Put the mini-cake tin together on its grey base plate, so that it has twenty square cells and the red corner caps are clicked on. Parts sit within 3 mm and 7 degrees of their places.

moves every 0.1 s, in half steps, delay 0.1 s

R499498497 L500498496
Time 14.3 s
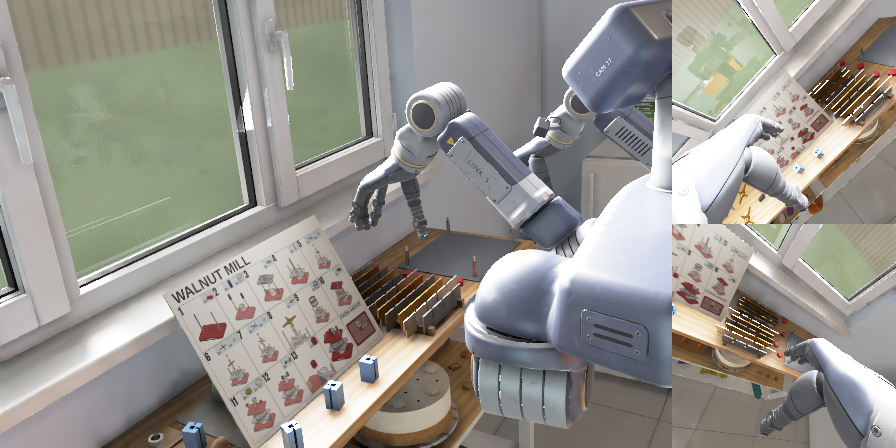C520 R584613557500600500433500574096t515488623i521606624m504606625r487607622l472604602e660610520 L515602507500600500567500426096t515512623i521394624m504394625r487393622l472396602e577602454

R499494497 L499494497
R500484496e500488500 L501486498e500486500
R501472496e501474498 L501472496e500474500
R501460496e501462498 L500460496e500462500
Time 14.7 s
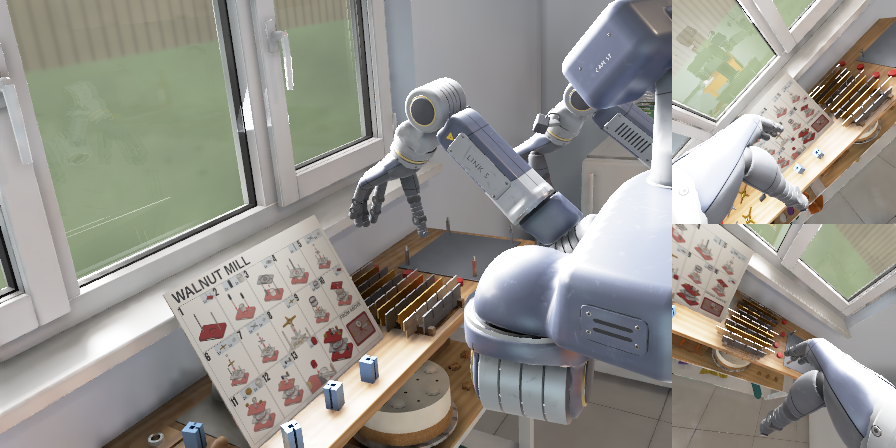C520 R584611557500600500433500574096t515488623i521606624m504606625r487607622l472604602e660609521 L516600507500600499567500426096t515512623i521394624m504394625r487393622l472396602e577601454

R500450496e499454502 L500452496e497452501
R499448497e497454503 L499448497e497452503
R499452497e497456503 L499450497e497456503
R499458497e500462500 L499460497e499462502
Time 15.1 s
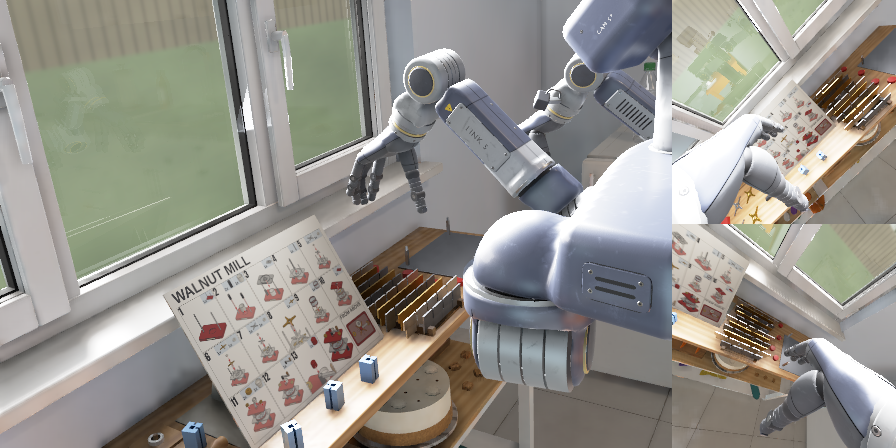C520 R584600557500600500433500574096t515488623i521606624m504606625r487607622l472604602e659599521 L515589507500600500567500426096t515512623i521394624m504394625r487393622l472396602e577591454

R501458496e500462500 L501460496e500462500
R501460496e500464500 L501462496e500462500
R500464496e500466500 L500464496e500466500
R499464497e500466500 L500464496e500466500
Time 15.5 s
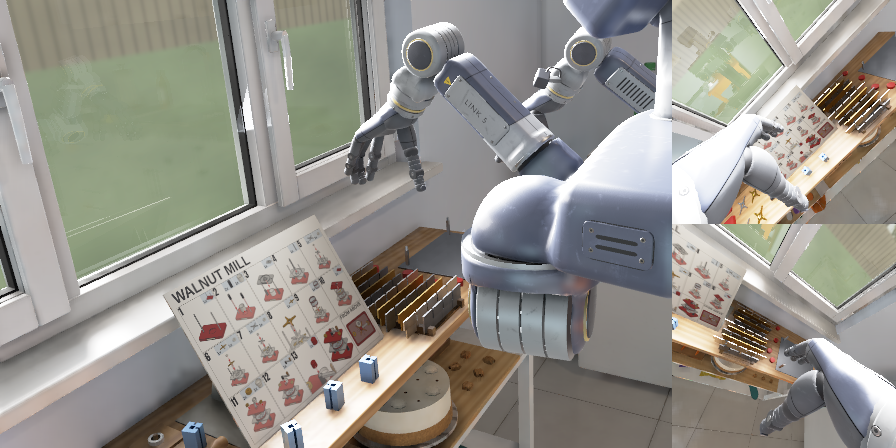C520 R584591557500600500433500574096t515488623i521606624m504606625r487607622l472604602e659590521 L516581507500600500567500426096t515512623i521394624m504394625r487393622l472396602e577582454

R499464497e500466500 L499464497e500466500
R499462497e500466500 L499464497e499466502
R500462496e500464500 L500462496e500464500
R501464496e500466500 L500464496e500466500
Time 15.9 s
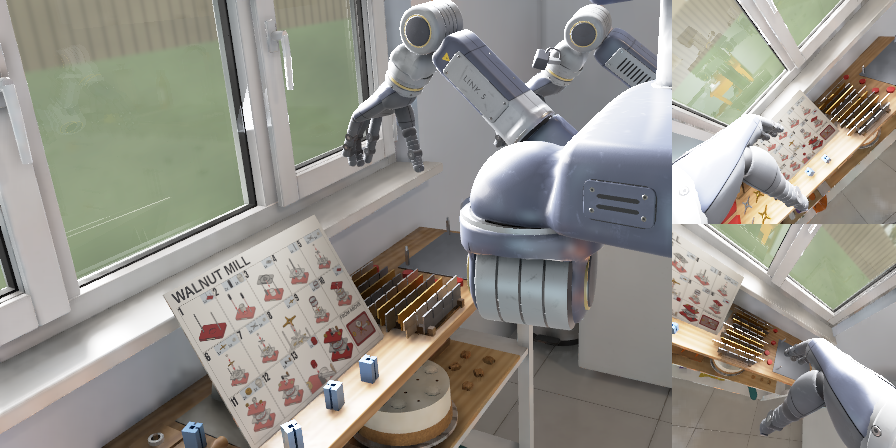C520 R584583557500600500433500574096t515488623i521606624m504606625r487607622l472604602e659582521 L515573507500600500567500426096t515512623i521394624m504394625r487393622l472396602e577574454

R501468496e500472500 L501470496e500470500
R499478497e501478498 L501480496e501478498
Le500490500
Re501500498 L499498497e500498500
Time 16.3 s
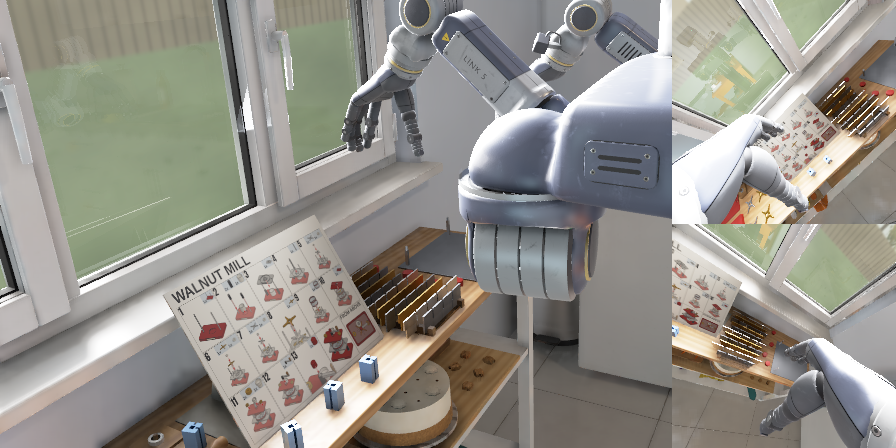C520 R584578557500600500433500574096t515488623i521606624m504606625r487607622l472604602e660575521 L516567507500600500567500426096t515512623i521394624m504394625r487393622l472396602e577568454

R501498496
hold
hold
hold
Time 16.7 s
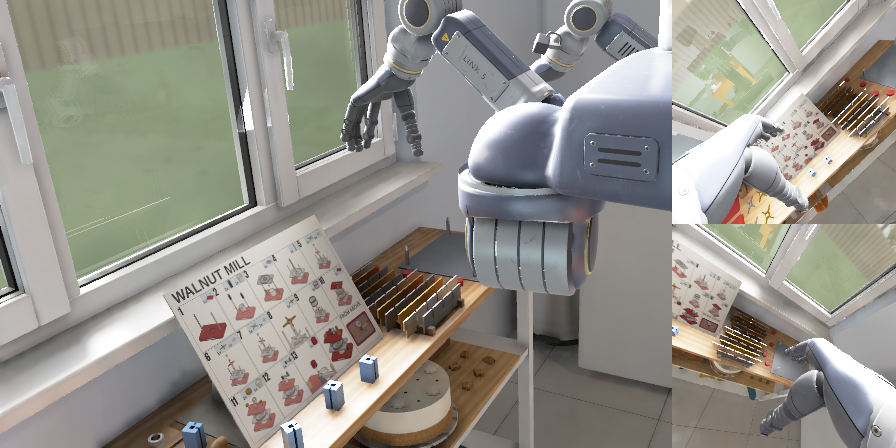C520 R584578557500600500433500574096t515488623i521606624m504606625r487607622l472604602e660575520 L515567507500600500567500426096t515512623i521394624m504394625r487393622l472396602e577568454

Lr500504501
Li501500500m501500500r500524499l501512505
Li502500500m502500500r501558481l504543504
Lr502560455l507563481
Li502500500r503540449l506551455
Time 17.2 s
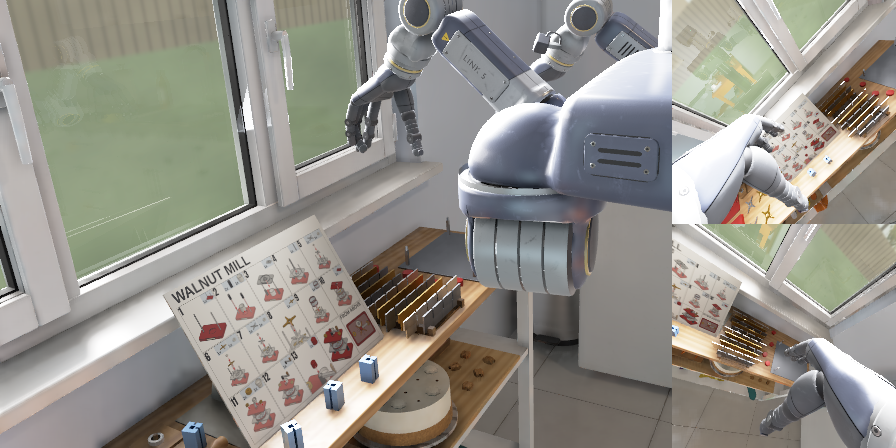C520 R584578557500600500433500574096t515488623i521606624m504606625r487607622l472604602e660575520 L515567507500600500567500426096t515512623i522395624m505394625r488436614l474423609e577567454

Ll503523457
Ll500502476
Ll500500495
L497500492t500495501i500509501m500506500r500499496l500500496
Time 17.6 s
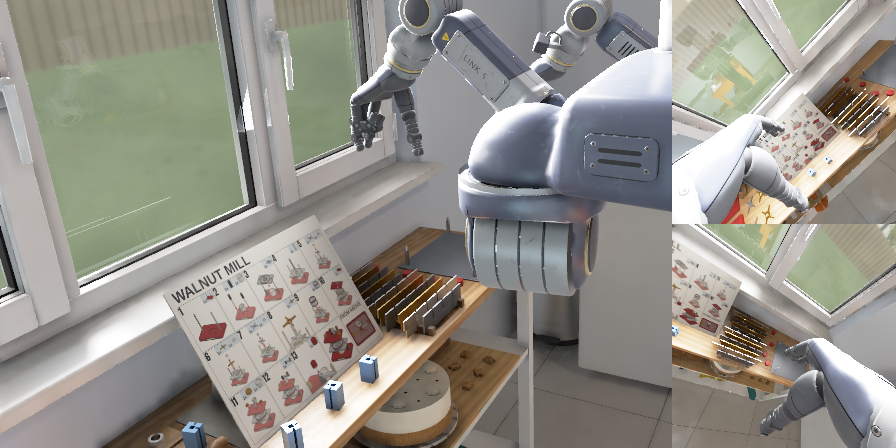C520 R584578557500600500433500574096t515488623i521606624m504606625r487607622l472604602e660575520 L516567507500600500567500426096t515512623i524395624m506394625r490461569l478461563e577567454

L487502484t500488501i500515501m500512500
L470508471i500514500m500512500
L448516452500502500500t500487500i500511500m500512500
L432520437t500487500i500512500m500512500e476506512
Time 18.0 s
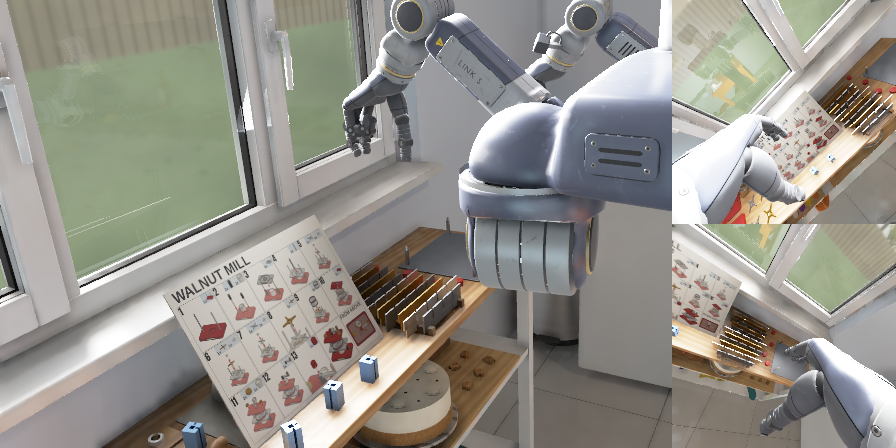C520 R584578557500600500433500574096t515488623i521606624m504606625r487607622l472604602e660575520 L511569503500600500567500426079t515501624i524410625m506405625r490460566l478461560e576568454

L425522430500502500500t500486500i500506500m500512500e471496514
L422522426t500494500i500505500m500506500
L422522426500502500500t500495500i500503500m500505500
L423522429500504500500t500496500i500504500
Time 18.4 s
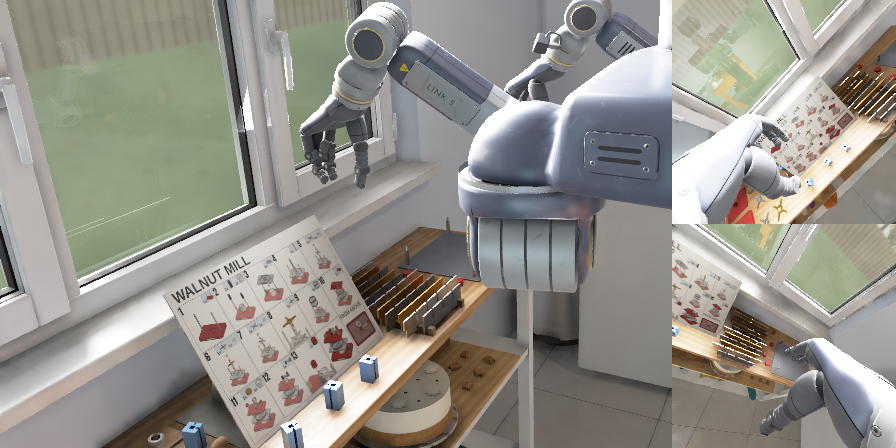C520 R584578557500600500433500574096t515488623i521606624m504606625r487607622l472604602e660575520 L494574488500600500566500425056t515488624i524418625m506417625r490460566l478461560e570569457

L422524426t500501500i500501500m500501500e443488520
L422524426500502500500t500495500i500503500m500503500e437482518
L422522426t499500500i500499500m500501500e429488517
L422522426502502501500t500499500e419490515
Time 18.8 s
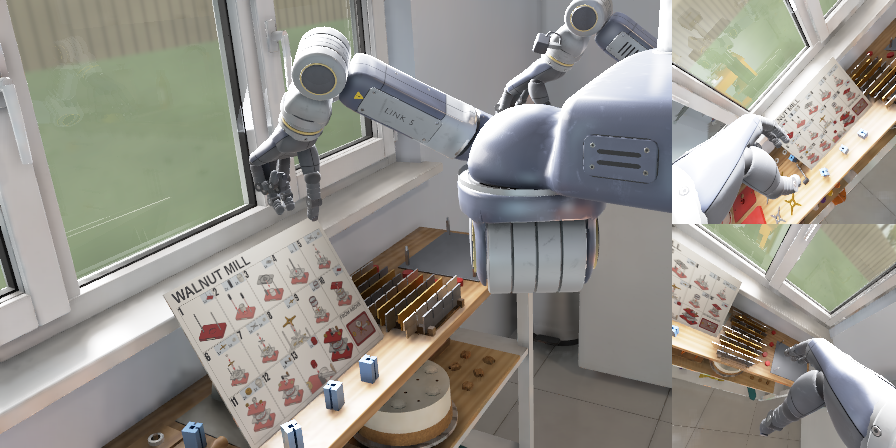C520 R584578557500600500433500574096t515488623i521606624m504606625r487607622l472604602e660575520 L477579472501600500564500423050t515485624i524422625m506420625r490460566l478461560e557566462

L423524427i500499500e413490509
L423524427499502502500e411486502
L421524428499504502500e407484496
L421522428
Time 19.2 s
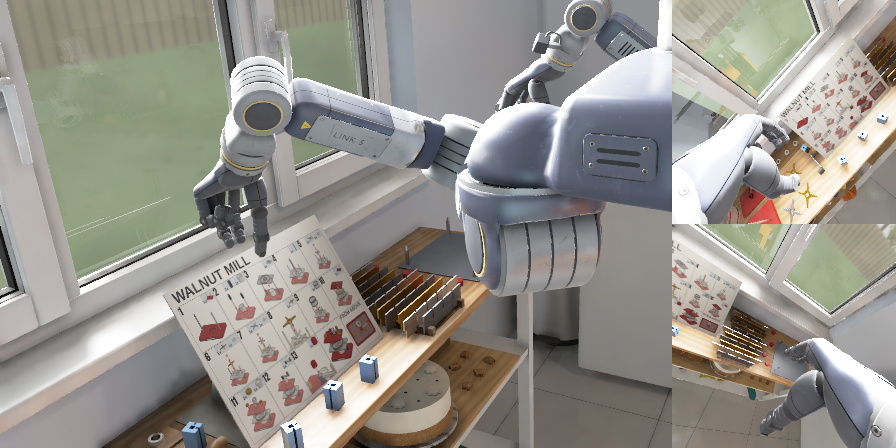C520 R584578557500600500433500574096t515488623i521606624m504606625r487607622l472604602e660575520 L459585457500600500563500422050t515485624i524421625m506420625r490460566l478461560e538563464

L423522427500502500500
L423524427500502500500
L426522430e411494469
L434520438500502500500e423494467
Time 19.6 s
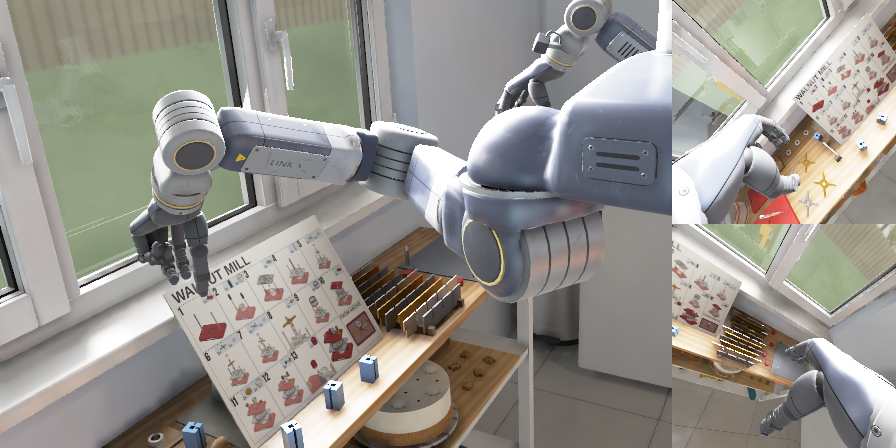C520 R584578557500600500433500574096t515488623i521606624m504606625r487607622l472604602e660575520 L442590441501600500561500421050t515485624i524421625m506420625r490460566l478461560e515562460

L453514456e446498474
L472508472
L488502487
hold
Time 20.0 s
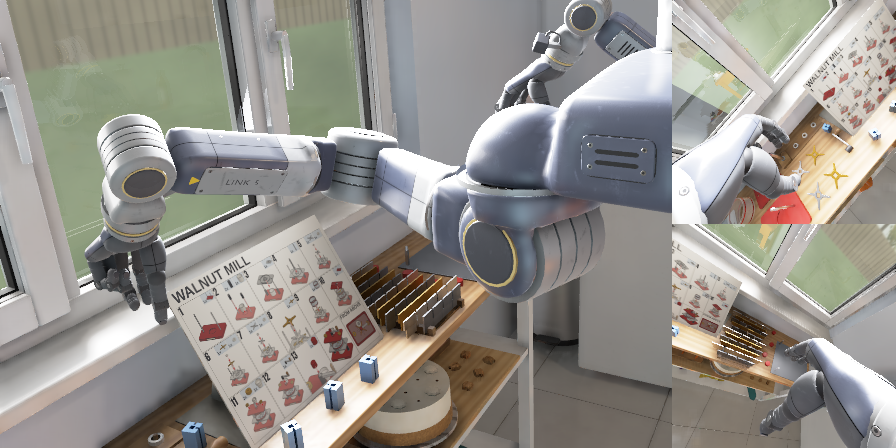C520 R584578557500600500433500574096t515488623i521606624m504606625r487607622l472604602e660575520 L432593433501600500560500420050t515485624i524421625m506420625r490460566l478461560e502561454

hold
hold
hold
hold
L502500494
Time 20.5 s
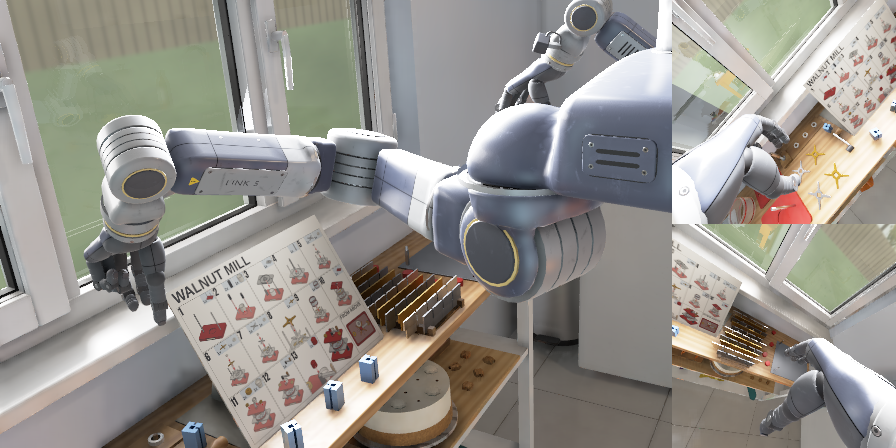C520 R584578557500600500433500574096t515488623i521606624m504606625r487607622l472604602e660575520 L432593433500600500560500420050t515485624i524421625m506420625r490460566l478461560e502561454

hold
hold
L499510504502496501500t500498500i500502500m500502500
L495526513503492499500t500495500i500505500m500505500
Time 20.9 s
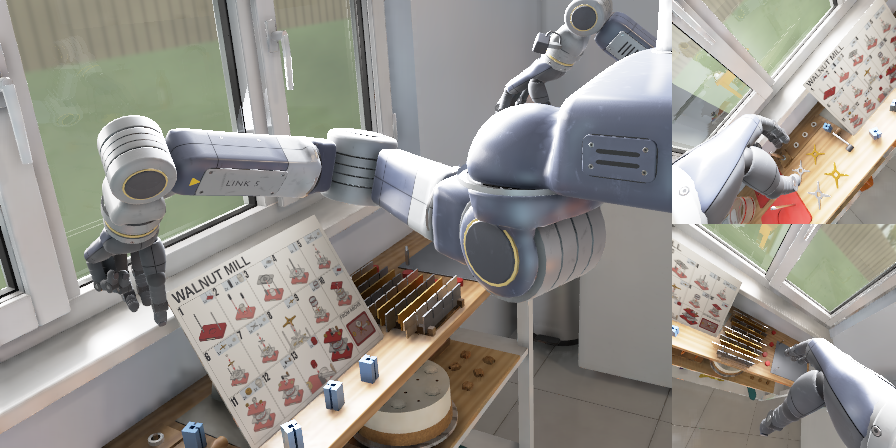C520 R584578557500600500433500574096t515488623i521606624m504606625r487607622l472604602e660575520 L432593433500600500561500421050t515485624i524421625m506420625r490460566l478461560e502561454

L491548524503486497500
L488566536506480496500t500496500i500505500m501505500
L487578544508478497500t500496500i500502500m500502500e533536515
L484582545508476497500t501487498i499506499m500506498r500500498l501500498e532534512
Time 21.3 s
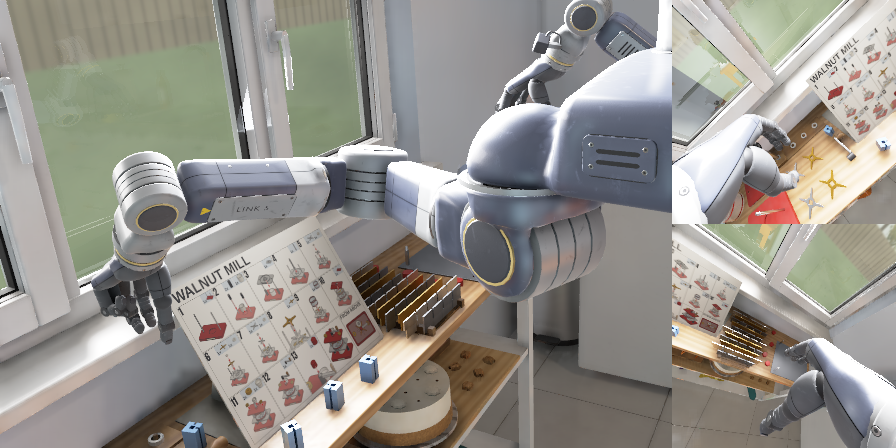C520 R584578557500600500433500574096t515488623i521606624m504606625r487607622l472604602e660575520 L430606440503600504570501429040t515481624i524426625m506426625r490460566l478461560e506567456

L485584544509474495500t500498500i500502500m500502500r499500500l501500500e529538509
L487584544509474495500t500502500i500499500m501500500r500500501e528540506
L486584546508474497500t499506501i501497501m500498501l500500501e526540504
L484584545506476496500i500498500e523536502
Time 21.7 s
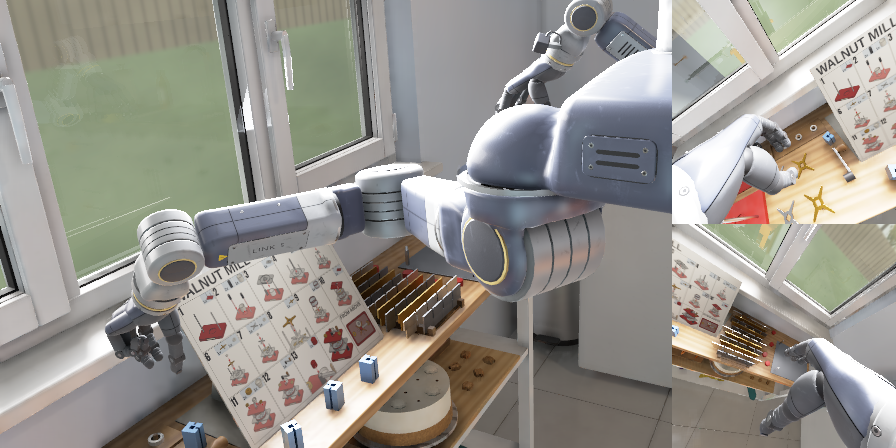C520 R584578557500600500433500574096t515488623i521606624m504606625r487607622l472604602e660575520 L427624451506599511582501443034t515477624i524428625m507428625r490460566l479461560e512575458

L485586548506476496500e515532500
L485588550508474497500e514536497
L484590552508478497500e507538492
L485590550505482498500e500536489
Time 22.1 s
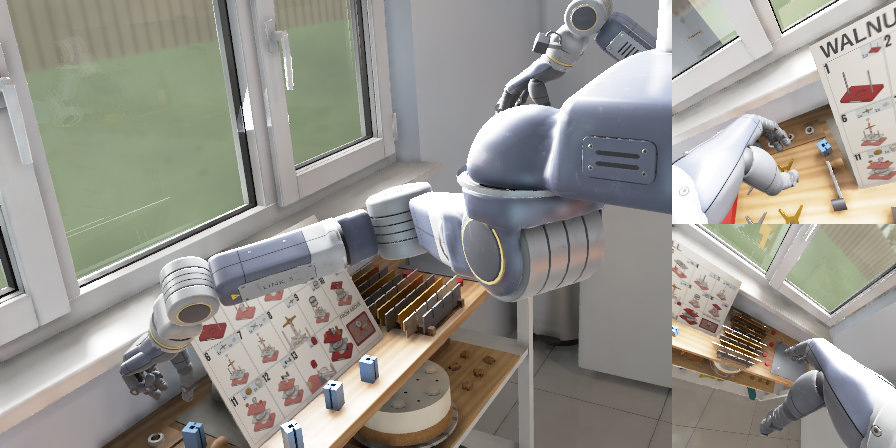C520 R584578557500600500433500574096t515488623i521606624m504606625r487607622l472604602e660575520 L424644462507598517592500460037t515479624i523427625m506428625r490460566l479461560e516582458

L486576542504488500500e494528489
L491558535502494501500
L491546529
L493538523
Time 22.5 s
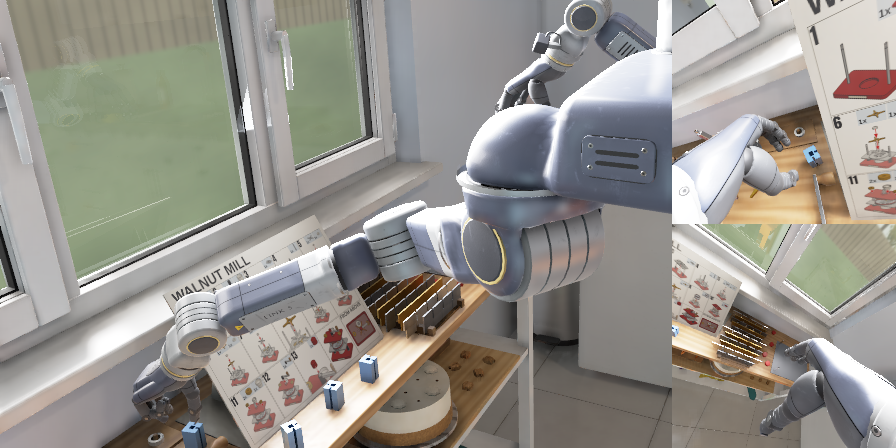C520 R584578557500600500433500574096t515488623i521606624m504606625r487607622l472604602e660575520 L421660472507598520594500467037t515479624i523427625m506428625r490460566l479461560e515589456

L495526513
L497514507
L499506502
hold
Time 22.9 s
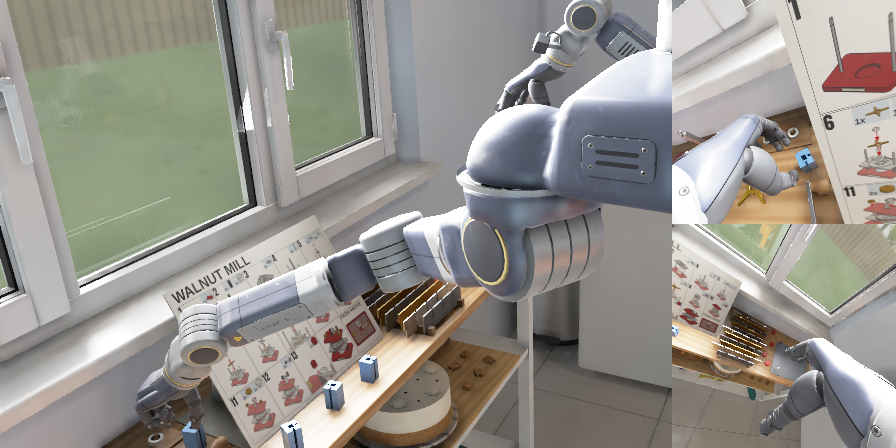C520 R584578557500600500433500574096t515488623i521606624m504606625r487607622l472604602e660575520 L420665475507598519594500467037t515479624i523427625m506428625r490460566l479461560e514592454

hold
L502502501
L502506505
L506510511
L508510514
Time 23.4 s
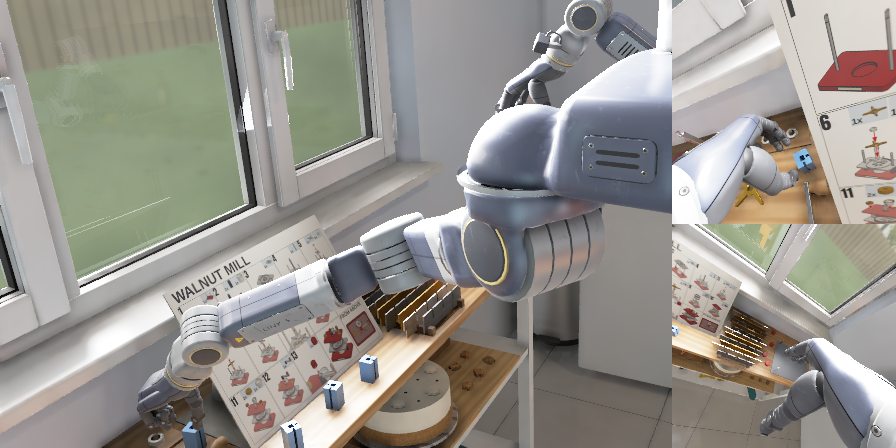C520 R584578557500600500433500574096t515488623i521606624m504606625r487607622l472604602e660575520 L420666476507598519594500467037t515479624i523427625m506428625r490460566l479461560e514593454

L509512516
L508512514
L505512509
L502512501
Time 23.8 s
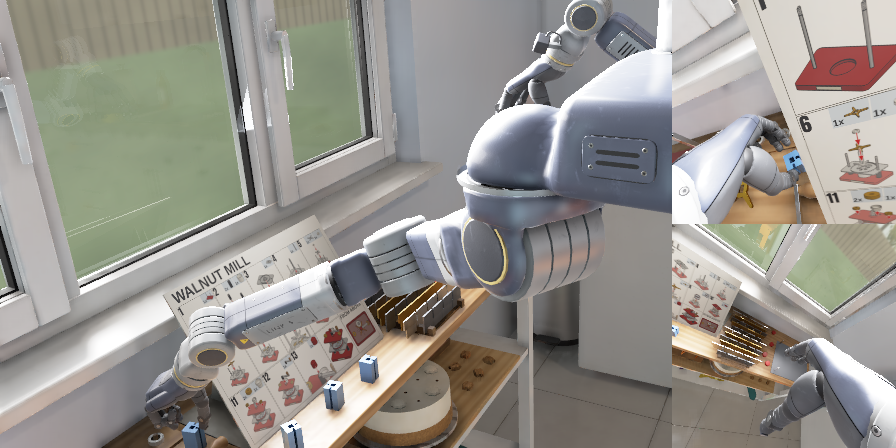C520 R584578557500600500433500574096t515488623i521606624m504606625r487607622l472604602e660575520 L422669480507598519594500467037t515479624i523427625m506428625r490460566l479461560e515594454

L501516498
L501518498
L501514498
L500510496
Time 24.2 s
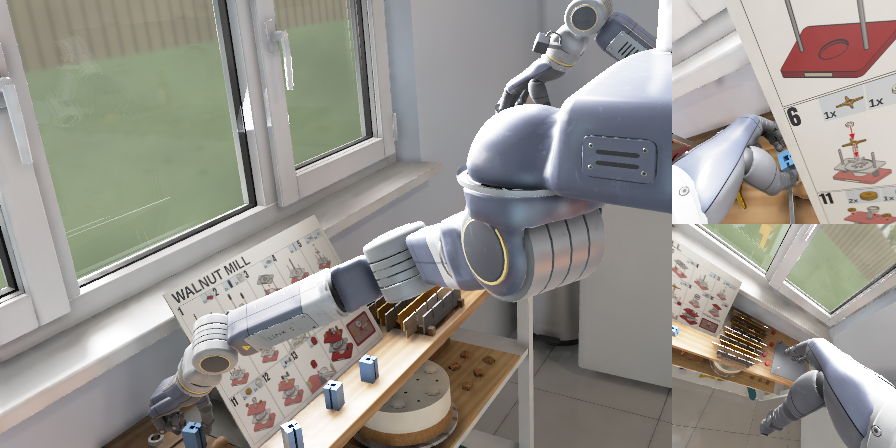C520 R584578557500600500433500574096t515488623i521606624m504606625r487607622l472604602e660575520 L422673481507598519594500467037t515479624i523427625m506428625r490460566l479461560e514596453

Le492496499
hold
hold
Lt500495500i500504500m500504500
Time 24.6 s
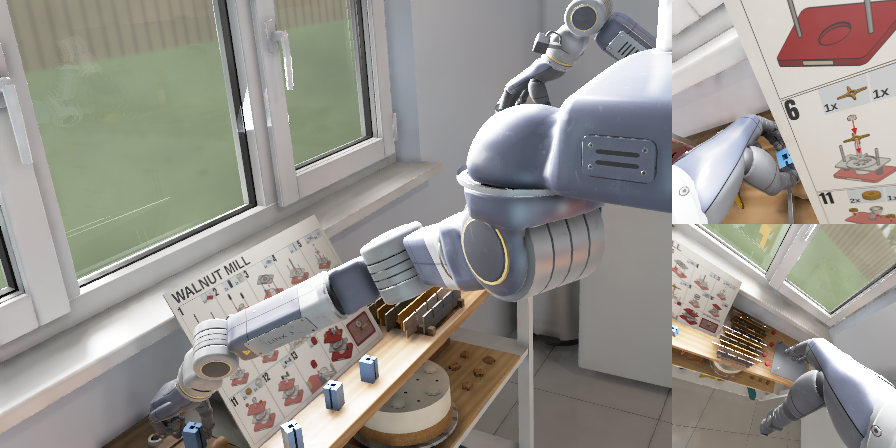C520 R584578557500600500433500574096t515488623i521606624m504606625r487607622l472604602e660575520 L422674481507598519594500467037t515479624i523427625m506428625r490460566l479461560e514595453

Lt500494500m500505500
Li500504500m500505500
Lt500495500i500504500m500505500
Lt500496500i500504500m500505500
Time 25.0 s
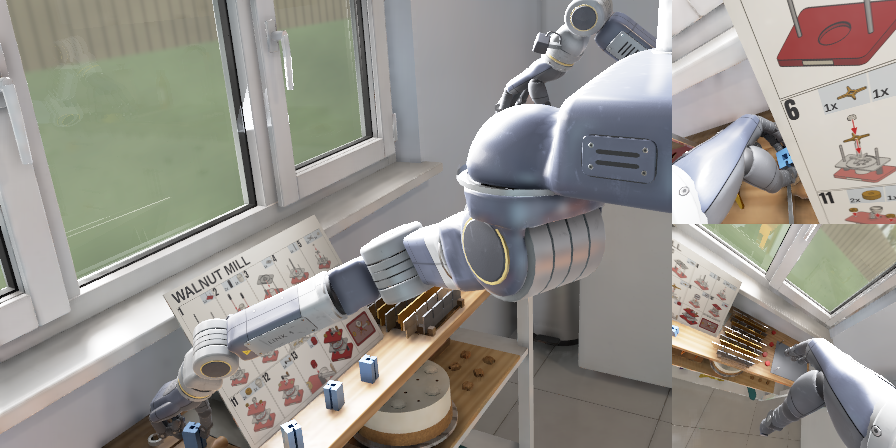C520 R584578557500600500433500574096t515488623i521606624m504606625r487607622l472604602e660575520 L422674481507598519594500467028t515474624i523431625m506432625r490460566l479461560e514595453

Lt500496500i500504500m500505500
Lt500501500i500505500m500500499
L501500498t500497499i500501500m500502499
Lt501491497i500502499m500504498r500500498l500500498
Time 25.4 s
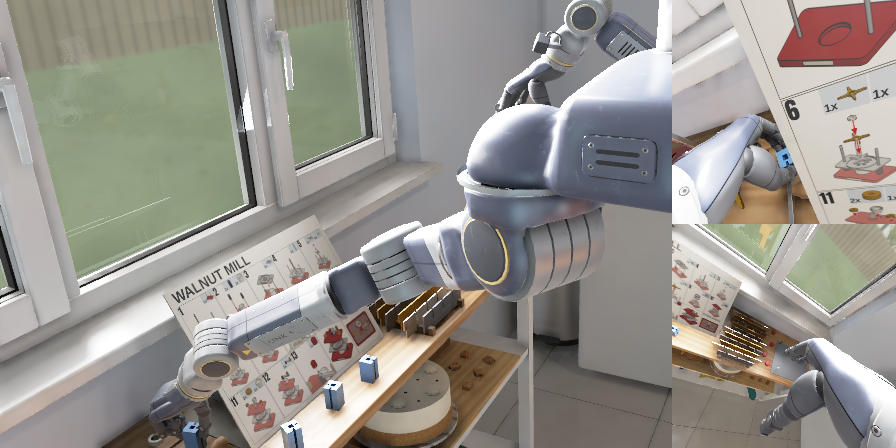C520 R584578557500600500433500574096t515488623i521606624m504606625r487607622l472604602e660575520 L422674481507598519594500467024t515473625i524434626m506435626r490460566l479461560e514595453

Lt501485496i499503498m500506498r500500497l501500497
Lt501485496i499505498m500507498
Lt501487497r500500497l501499497
Lr500500497
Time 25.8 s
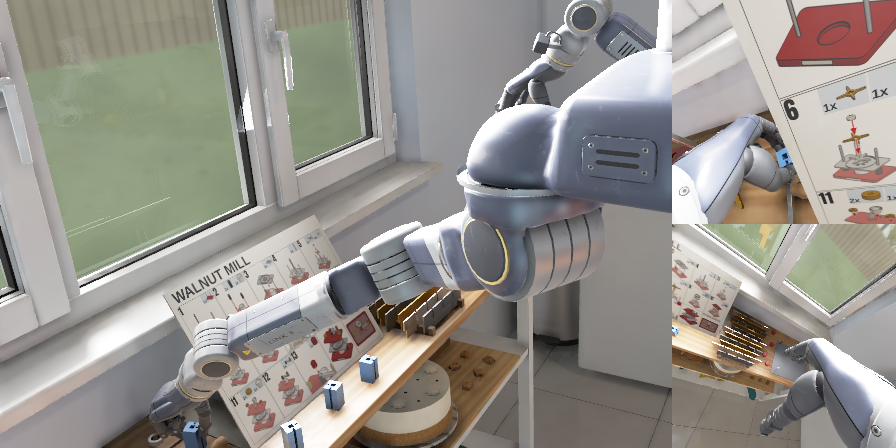C520 R584578557500600500433500574096t515488623i521606624m504606625r487607622l472604602e660575520 L422674481507598519594500467022t515471624i523434625m506435625r490460564l479461557e514595453

Ll500500498
Lr500500497l500500498
hold
L500492496r500500497l500499498
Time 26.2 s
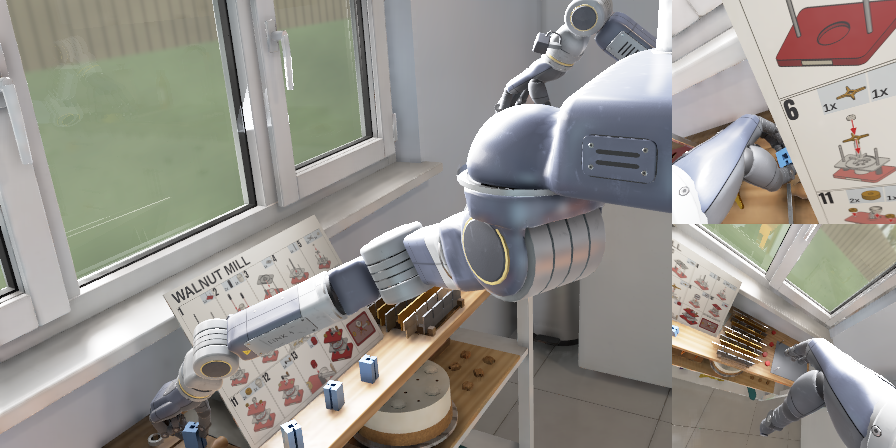C520 R584578557500600500433500574096t515488623i521606624m504606625r487607622l472604602e660575520 L422674481507598519594500467021t516471624i523434625m506435625r490460560l479460554e514595453

L500484496
L499472497
L500462496t500488497r499499498l500499498
L504456489
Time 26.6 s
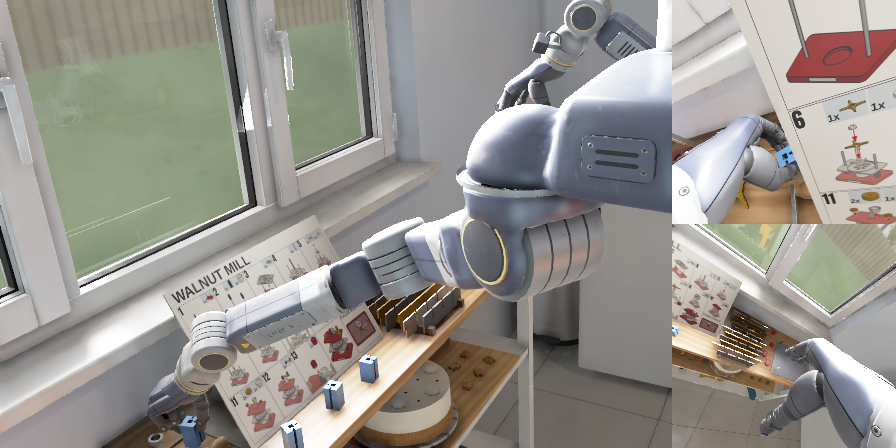C520 R584578557500600500433500574096t515488623i521606624m504606625r487607622l472604602e660575520 L422670480506598519594500467021t516471624i523434625m506435625r491460558l479460553e514594453

L511454483
L524454473r500498499l500499499e528478517
L539458461e536480518
L548460454e543484517
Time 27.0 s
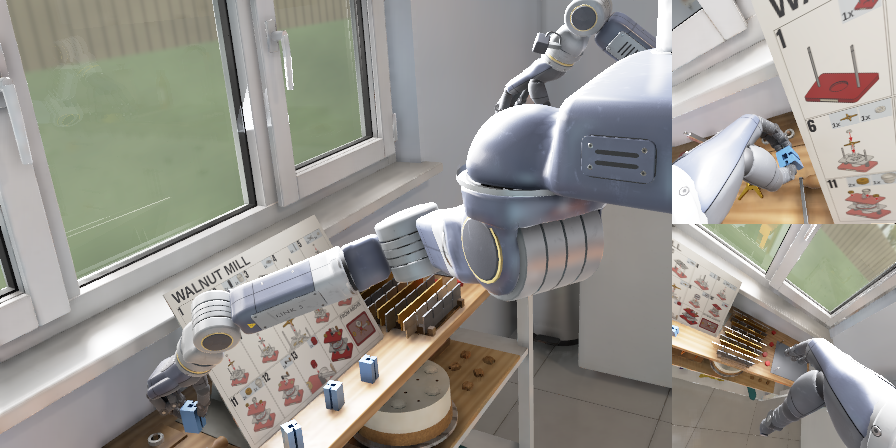C520 R584578557500600500433500574096t515488623i521606624m504606625r487607622l472604602e660575520 L426660476506598520594501467022t515471624i523434625m506435625r490458556l478458551e519590457

L551462451
L556460451501502498500
L562460458501504498500
L574462475501506498500e561486509
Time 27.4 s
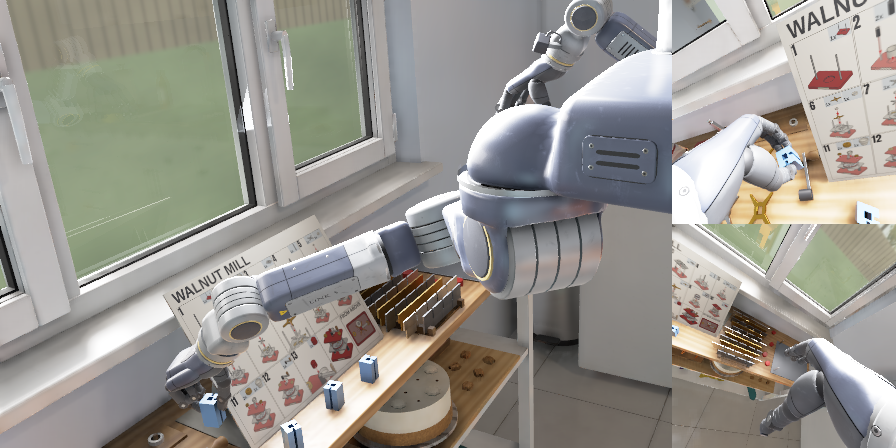C520 R584578557500600500433500574096t515488623i521606624m504606625r487607622l472604602e660575520 L437651466506598520594501466022t515471624i523434625m506435625r490457556l478458551e530588460

L585464492501510498500e570480508
L590468512498514499500e577480502
L589472524498516499500e581482497
L589476531499516497500e580480493
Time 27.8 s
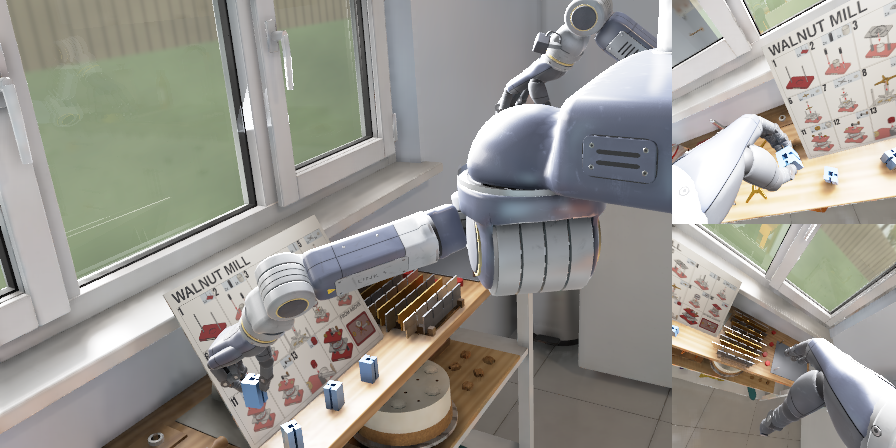C520 R584578557500600500433500574096t515488623i521606624m504606625r487607622l472604602e660575520 L456643466508598519591501459022t515471624i523434625m506435625r490457556l478458551e546584461

L589476531501516498500e579482486
L585474529501516498500e576478482
L578476526500516500500e568476479
L557484518500512500500
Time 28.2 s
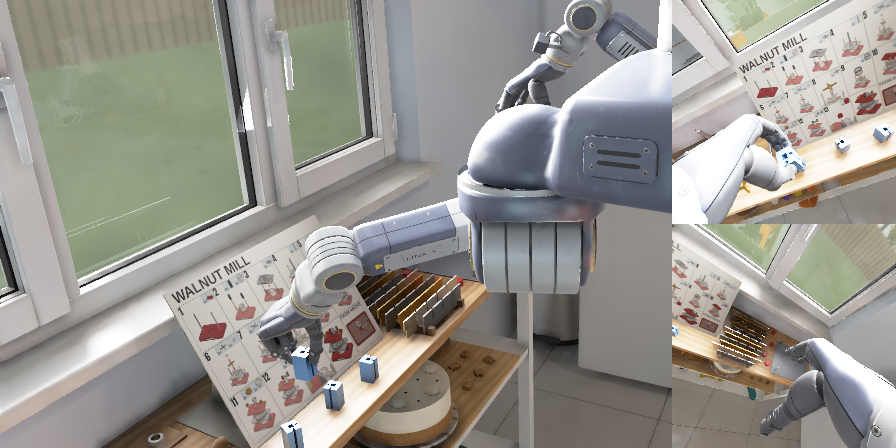C520 R584578557500600500433500574096t515488623i521606624m504606625r487607622l472604602e660575520 L476638473510598518585500448022t515471624i523434625m506435625r490457556l478458551e564580458

L536490512501506498500
L516494504
hold
hold
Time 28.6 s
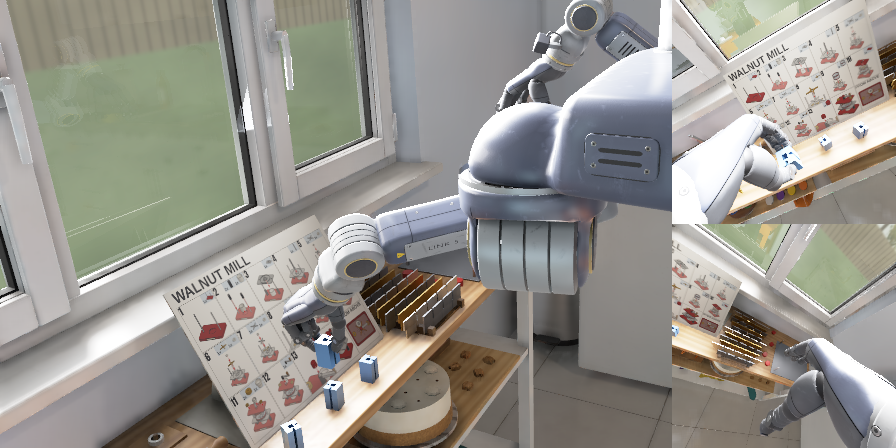C520 R584578557500600500433500574096t515488623i521606624m504606625r487607622l472604602e660575520 L483636476511598518583500445022t515471624i523434625m506435625r490457556l478458551e572577455

hold
hold
B502497500
B504492500
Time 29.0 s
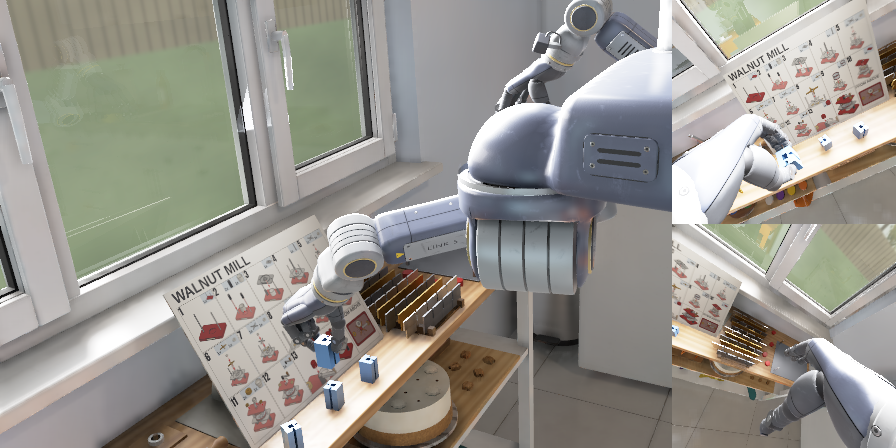C520 R584578557500600500433500574096t515488623i521606624m504606625r487607622l472604602e660575520 L482636476512598518583500445022t515471624i523434625m506435625r490457556l478458551e572577455

R500500500 B508486500
B511480499
B514474499
B517469499
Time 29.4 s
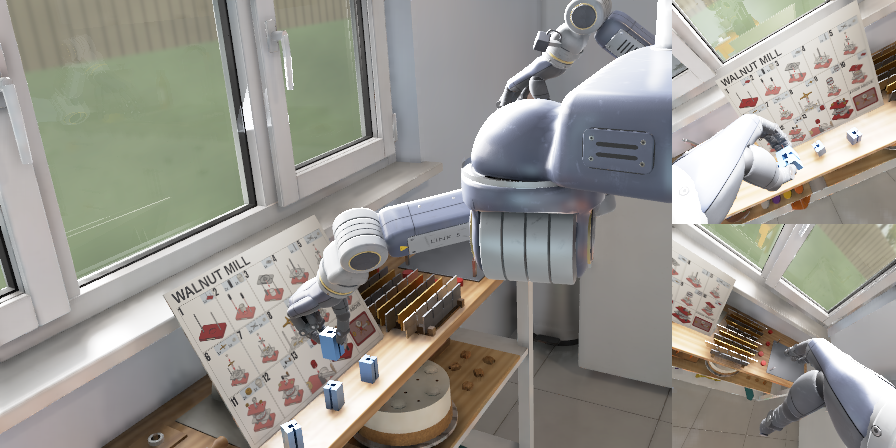C520 R586578565500600500433500574096t515488623i521606624m504606625r487607622l472604602e662575527 L485636484512598518583500444022t515471624i523434625m506435625r490457556l478458551e574577462

B520464499
B522460499
B524456499
B526452498
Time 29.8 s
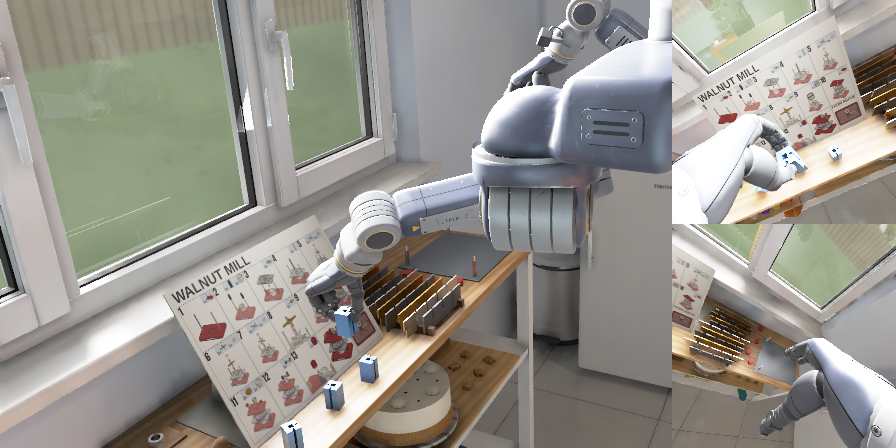C520 R593578583500600500433500574096t515488623i521606624m504606625r487607622l472604602e668575543 L491636502512598518583500444022t515471624i523434625m506435625r490457556l478458551e580577478

B528448498
B530445498
B532442498
B533440498
